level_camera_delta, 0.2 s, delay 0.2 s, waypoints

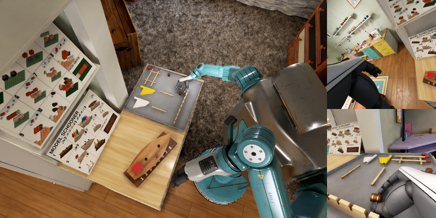R 122 1255 801, -23 67 -71, -95 0 31, 12, tips 16 28 124, 15 67 125, 6 43 74. L 89 603 110, 0 100 0, 94 0 33, 96, tips 15 12 123, 21 -106 124, 4 -106 125. Base. Camera 1273, 0 88 47, 100 0 0

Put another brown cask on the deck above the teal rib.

R501500499500500500493t499505500i500496500m500500500 L500500500500500500500 B500500500
